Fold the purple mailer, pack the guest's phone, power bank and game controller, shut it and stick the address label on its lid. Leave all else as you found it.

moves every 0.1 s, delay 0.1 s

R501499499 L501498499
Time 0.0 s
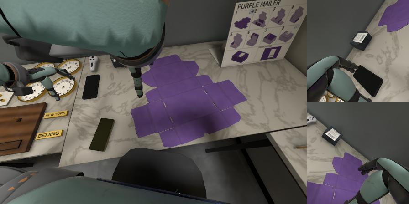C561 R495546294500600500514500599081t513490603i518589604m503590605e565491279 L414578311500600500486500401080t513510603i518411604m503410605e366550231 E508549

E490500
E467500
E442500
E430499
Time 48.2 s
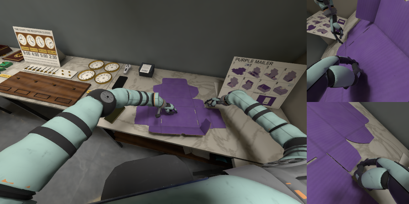C553 R602650351491597476502524597000t527565580i525593601m505534553e623587269 L530653342505600503404506474000t528435579i524407602m505466554e461567300 E490549

R492503502499500489500i500499501
R493504502499500497500 Li498509503
R493505501499500499500 Li498509503
hold
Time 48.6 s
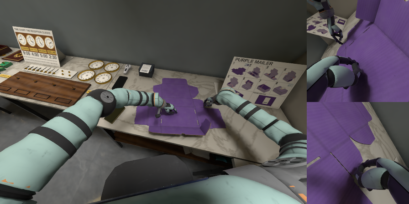C553 R598650351509597478508522597000t527565580i519591602m505534553e622587273 L530653343505600503404506474000t528435579i524408602m505466554e461567301 E490549

R497505501i507501499
Ri508501499
Ri509502499
Ri510501500
R499506501497498508500
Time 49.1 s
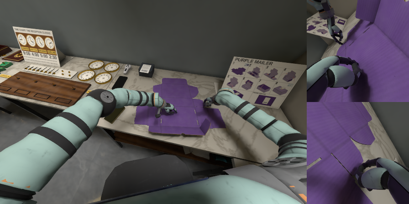C553 R598650351509597478508521597000t527565579i518591602m505534553e621588273 L530653343505600503404506474000t528435579i524408602m505466554e461567301 E490549

R501506501498498515500i511502499 Li499508502
R502507500498498518500i512502499
R501508501498498519500i513502499
R500508501498498518500i513501499 Li500509502
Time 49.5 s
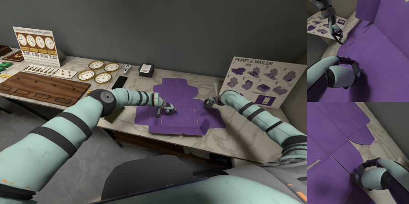C553 R599650351493597478504522597000t527565580i519592602m505534553e623587270 L529653343505600503404506474000t528435579i524408602m505466554e461567301 E490549

R500509501498498518500i514502499
R499509502498498519500i514501499
R498509501498497518500i514501499 Li500510503
R496508502497497511500i513502498 Li500511503
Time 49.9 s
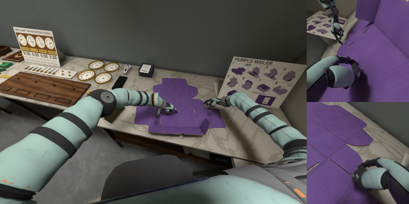C553 R600651351468593481499520598000t527565580i521592602m505534553e622589268 L529653343505600503404506474000t528435579i523408601m505466554e460567301 E490549

R494507502i513502498
R493506502497497502500i513502498
Ri513502497
hold
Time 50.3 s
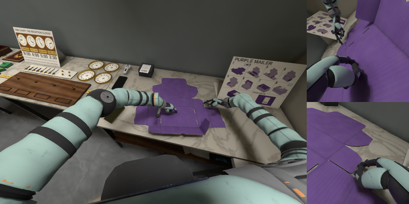C553 R600652351460589481497520598000t527565579i525595601m505534553e621591268 L529653343505600503404506473000t528435579i524409601m505466554e460567301 E490549

Li500510504
Ri509497500
R495504500498497502500i508497500
R496505500499497507500 Li499509503
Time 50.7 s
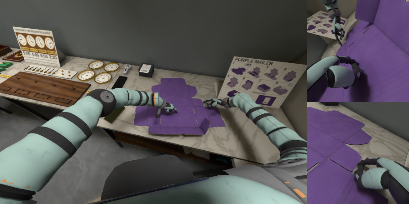C553 R600652351460589480497521598000t527565580i527597600m505534553e621590267 L529653343505600503404506474000t528435579i525409602m505466554e460567300 E490549

R497506501499497513500i507496501 Li499508503
R497506501499497515500i506493502
R497507501499497516500i506493502
R497507500499497516500i506494501
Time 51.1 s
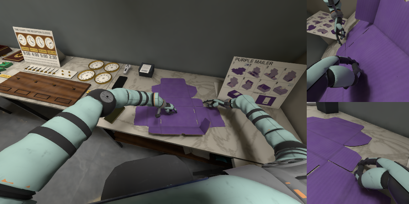C553 R601653351444581481493519598000t527565580i527596600m505534553e618595269 L529653343505600503404506474000t528435579i525408602m505466554e460567300 E490549

R496507500499497515500
R496507500499497515500i505494502 Li499507503
R496506500500497514500i504493503
R495504500500497509500i502493503 Li499507502
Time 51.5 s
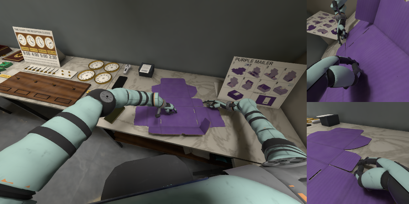C553 R601654351429568481490517598000t527565580i529596599m505534553e614598272 L529653342505600503404506474000t528435579i525408603m505466554e460567300 E490549

Ri501492503 Li498506502
Ri502491503
Ri502491503 Li498506502
Ri501491503m499499501
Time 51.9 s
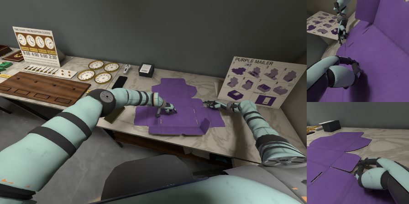C553 R601654351424563481488515598000t527565580i528595600m505534553e612598275 L529653342505600503404506474000t528435579i525408603m505466554e460567300 E490549

R495501499500497502500i501490504
R495499499i500490504
R495498500499497503500i500489504 Li498506501
R495497500i500489504
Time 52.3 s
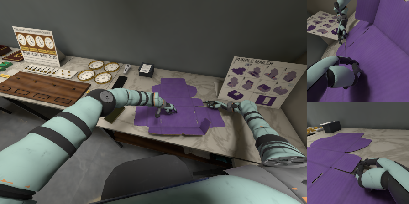C553 R601654351424562481488515598000t527565580i526595601m504533554e612598275 L529653342506600502404506474000t528435579i525408602m505466554e460567300 E490549

R495497500500498502500m501501500 Li497507502
R496496499501498502500 Li497508502
R496495499501497502500i502489503 Li497507502
R496495499
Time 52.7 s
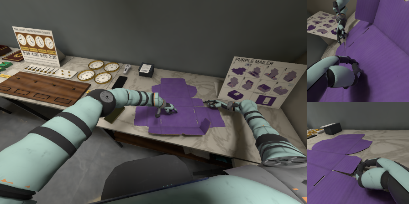C553 R600652351422560481487515598000t527565580i523592602m505534554e612598276 L529653342505600502404506474000t528435579i525408601m505466554e460567300 E490549

R495492499500498501500i503490502 Li497506503
R496489500500499499500i501499500 Li498505503
R498486500500499498500i499507498
R497486500500499497500i498509498 Li497509503
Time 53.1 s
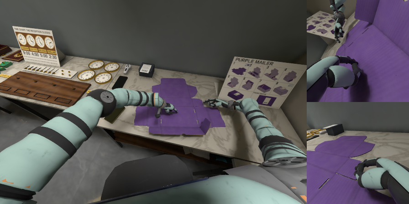C553 R599648351423561479486515598000t527565580i526584604m505534554e614597274 L530654342505600502404506474000t528435579i525406601m505466554e461567300 E490549

R499492500i499506498 Li497510504
R500498501
Li497510504
hold
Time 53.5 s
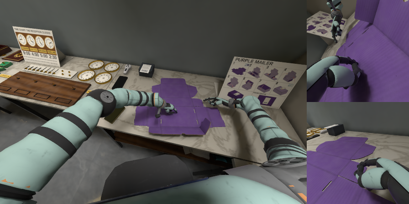C553 R598645351425562479485515598000t527565580i524592602m505534554e616596272 L530653342505600502404506474000t528435579i524407602m505466554e461567300 E490549

hold
Li498509503
R502500501
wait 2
R501500501 Li498508502
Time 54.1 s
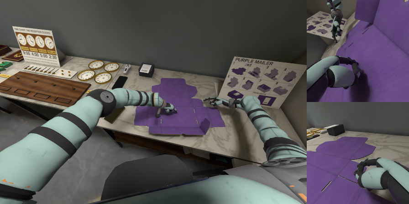C553 R599645351425562479485515598000t527565580i524592602m505534554e616596272 L530653342505600502404506474000t528435579i524407602m505466554e461567300 E490549

hold
Li497509502
R503500502500500490500 Li497510503
R506501503501500471500
R506502503501500458500 Li497511503
R501502502500499454500
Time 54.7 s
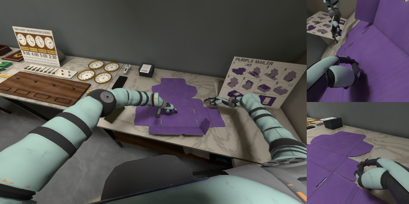C553 R601646352446582479490519598000t527565580i524592602m505534554e622589268 L530653342505600502404506474000t528435579i524407601m505466554e461567300 E490549

R496503500499499453500e510478508
R492504500500499453500e497494515 Li498510504
R490505502500500457500e487509520 Li498509504
R490508503500501463500 Li498510504
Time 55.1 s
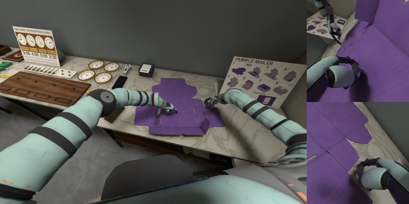C553 R601649352512597478503521598000t527565580i524592602m505534554e622586274 L530654342505600502404506474000t528435579i524407601m505466554e461567300 E490549

R491508503500500475500 Li498511504
R493506501499500489500
R495505501
R496505500498500499500i503501500
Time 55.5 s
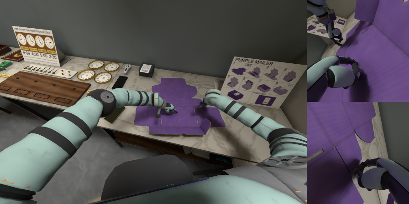C553 R598650353541589480510517598000t527565580i521592602m505534554e617590278 L530653342505600503404506474000t528435579i524407602m505466554e461567300 E490549

R496505500
R495505501
R498505500497499511500i506500500 Li499510503
R505506499497499529500
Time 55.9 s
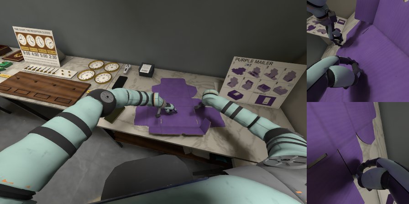C553 R596650353542589480511516598000t527565580i518592602m505534554e616591279 L530653342505600503404506474000t528435579i524407602m505466554e461567300 E490549

R510508499497498540500i510500500
R511509498498498542500i511499500 Li499511503
R510511498498499542500i512497501
R509512500497499542500i512495502e491519493
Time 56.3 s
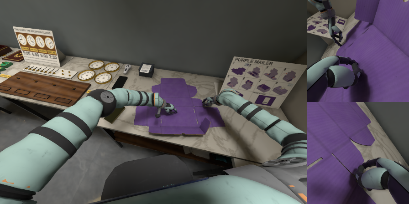C553 R598651352486597481498519598000t527565580i518597600m505534554e624586269 L530653343505600503404506474000t528435579i523408602m505466554e461567301 E490549

R507514500497499542500i511495502e478532503
R503515499498499542500i510494502
R498512499498498533500i508493502
R495507500498497516500i506491503 Li499510502
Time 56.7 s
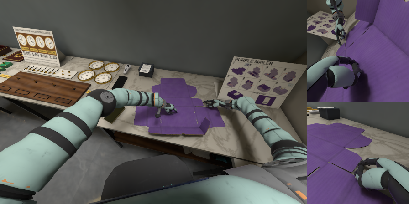C553 R601654352432571483489514599000t527565580i527597600m505534554e614597273 L529653343505600503404506474000t528435579i524408602m505466554e460567300 E490549

hold
R493502499i504491503
R493502499499497500500i504490503
R493502499i503490503 Li498509503
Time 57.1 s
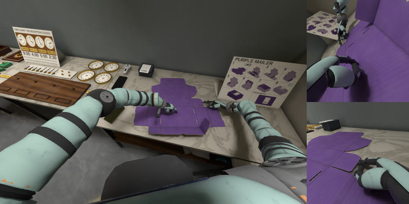C553 R600655352427566483489513598000t527565580i528597600m505534554e613598274 L529653342505600503404506474000t528435579i524409601m505466554e460567300 E490549

Ri502489504 Li498508503
Ri502488504
R497500500i501488504
R505497502i501487504 Li498509504
R509493503501493492500i500487504
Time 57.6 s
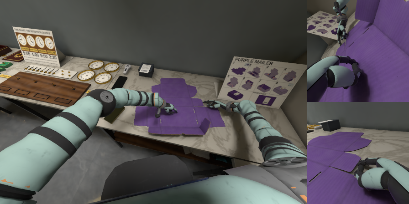C553 R601654352427566482488514598000t527565580i528592602m505534554e613597275 L529653342505600502404506474000t528435579i525407601m505466554e460567300 E490549

R509491503505489477500i498496501 Li498511504
R506491503506486466500i497505499
R502491503503484461500i497508498 Li497512504
R497492504501484459500i498507498 Li497512504
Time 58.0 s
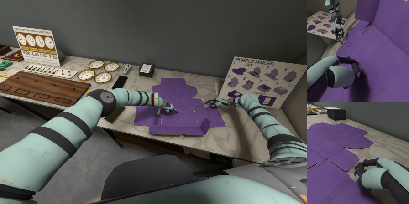C553 R606651353461589477477515596000t527565580i526587604m505534554e621589273 L530653342505600502404506474000t528435579i525407602m505466554e461567300 E490549

R492493504499485458500
R493494504499489467500 Li498512504
R498497503500495485500
Li498512503
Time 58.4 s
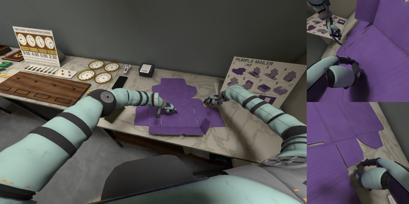C553 R605649354516595474471529591000t527565579i525592602m505534554e623582277 L530653342506600502404506474000t528435579i524407602m505466554e461567300 E490549

R501500500499500500500
Li497512503
Ri499500500
R502503502500495504500
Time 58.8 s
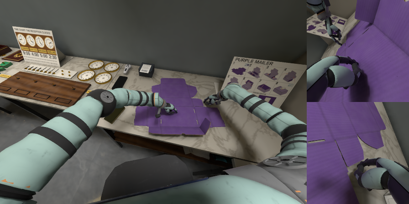C553 R605649354517595474471530591000t527565580i525592602m505534554e622582277 L530653342506600502404506474000t528435579i524408602m505466554e461567300 E490549

R506507504500488510500
R506508503499488511500i500501500
R502508502499494506500
R497507501499498502500i502502500
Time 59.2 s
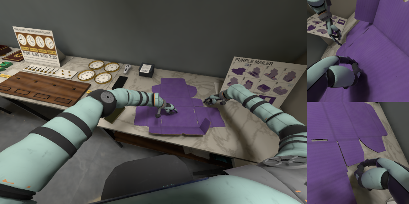C553 R606650356509597477455525586000t527565580i522591602m505534554e621584278 L530653342505600503404506474000t528435579i523407602m505466554e461567300 E490549

R496507500498499501500 Li499512504
R496508500498500501500i503503499
R496508500498500501500
R496510500497501505500i504502499 Li499513504
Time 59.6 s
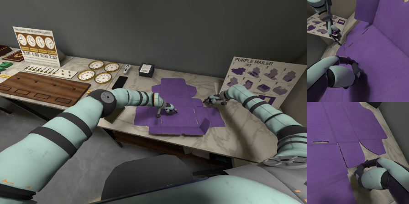C553 R605650356505597478455522586000t527565580i520590603m505534554e621585278 L530653343505600503404506474000t528435579i523407602m505466554e461567301 E490549

R498512499497503513500i504503498
R500514497497505518500i505504498 Li500513504
R500515497496505520500i506506498
R499514497495505520500i507504498
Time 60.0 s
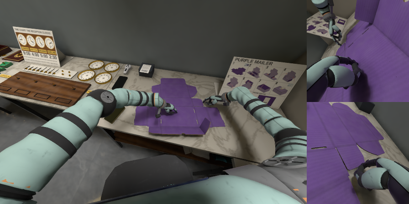C553 R604652356482596479457511589000t527565580i520591602m505534554e619589276 L530653343505600503404506474000t528435579i524408602m505466554e461567301 E490549

R497513497494505521500i507504498
R496512498493505521500i507503499 Li500512503
R498510498493505521500i505502499
R498507498494504517500
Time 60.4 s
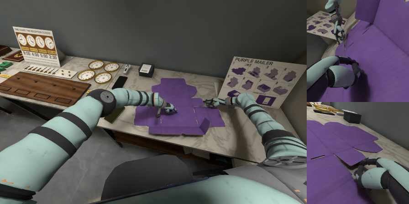C553 R603655354449583477463503593000t527565580i528597600m505534554e612594281 L530653342506600503404506474000t528435579i525408602m505466554e461567300 E490549

Ri502499500 Li498512503
Ri499498501
Ri498498501
Ri497497502
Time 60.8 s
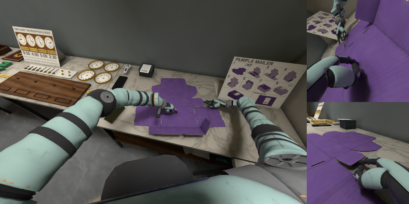C553 R603656353440576476465502594000t527565579i529597599m505534554e610595284 L530653342506600502404506474000t528435579i525408602m505466554e461567300 E490549

R497499500498503502500i497494503m499499500 Li498512504
R492494499494510505500i496494503
R488491498492515507500i498494502 Li497513504
R487489497492516508500i498496501
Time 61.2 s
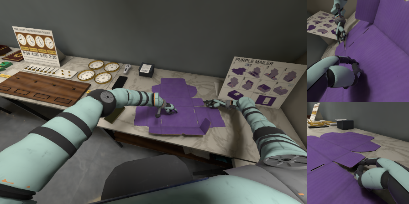C553 R600654353434572478475506597000t527565580i525592602m504533554e613596276 L530653342506600502404506474000t528435579i525408602m505466554e461567300 E490549

R486484498496511502500i499498501m501501500
R483478500502502492500
R479475501506496485500
R474478501508494483500
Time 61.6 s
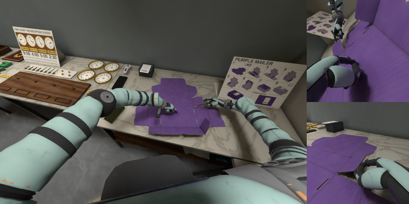C553 R593647353435575485487509599000t527565580i523590603m505534554e621591267 L530653342506600502404506474000t528435579i524408602m505466554e461567300 E490549

R470484501508493483500
R468491502507493484500
R468501503507493485500 Li498512503
R470510503506492486500i501500499
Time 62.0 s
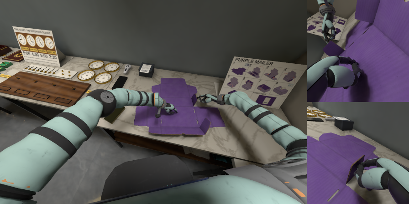C553 R581642353459590489479502598000t527565580i523590603m505534554e624586268 L530653342506600502404506474000t528435579i524408602m505466554e461567300 E490549

R474517502505492486500i501501499
R480523502505492487500i502502499
R494514502502496494500
R513492500497503506500i501502499
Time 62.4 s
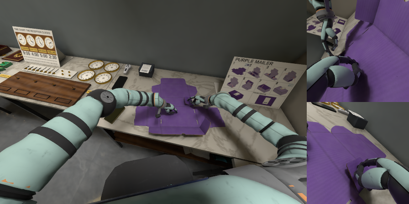C553 R571650354478597493468500595000t527565580i524591602m505534554e620590272 L530653342506600502404506474000t528435579i524407602m505466554e461567300 E490549

R527479498494508515500i500502499
R533479498494509517500 Li497513504
R533488503494507518500
R528503511496504520500i499500500
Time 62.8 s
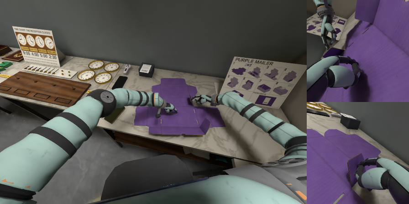C553 R582642354458590489478501598000t527565580i525593601m505534554e624585268 L530653342505600502404506474000t528435579i524407602m505466554e461567300 E490549

R518515520498502522500
R506521527501500524500 Li498513504
R492521527502499522500
R480517521502499516500
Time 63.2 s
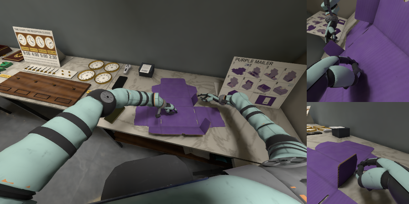C553 R587648362429569489480496598000t527565580i524593601m505534554e609598281 L530653342506600503404506474000t528435579i524408602m505466554e460567300 E490549

R480509508501500510500
R489499492500500506500
R498491484500500506500
R500485484500500508500
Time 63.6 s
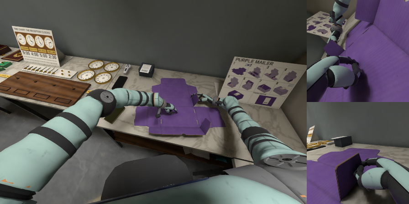C553 R580650363419558489480491598000t527565579i524595600m505534554e606601280 L530653342506600502404506474000t528435579i525407602m505466554e461567300 E490549

R499485483500500509500i501498501
R497485482500500510500e503509479
R497487480500499511500i501494503e499512478
R497490478500499510500i501492504e497513478
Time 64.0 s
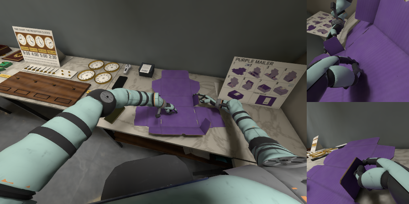C553 R579643356412546489482489598000t527565579i524601598m505534554e608605270 L530653342506600502404506474000t528435579i525408602m505466554e461567300 E490549

R498493477500500509500i501490505e497512477
R498495476500500507500i500488506e499509476
R498498475500499505500i498488506 Li496513504
R498500475500499504500i497488505
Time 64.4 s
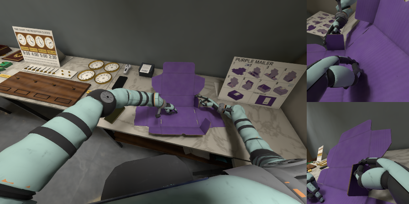C553 R578639347407536490484486598000t527565579i528599599m505534554e608609260 L530653342506600502404506474000t528435579i524408602m505466554e461567300 E490549

R499503476i496486505
R500505476499499501500i496486505
R500505482i496488504
R500504492i496491503 Li498513504
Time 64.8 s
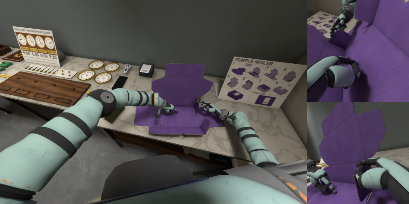C553 R578639338406533490484485598000t527565579i527591602m505534554e608610252 L530653342506600502404506474000t528435579i523407602m505466554e461567300 E490549

Ri496493502
Ri496497501
R500501501i496500500 Li498513503
Ri496501500 Li498512503
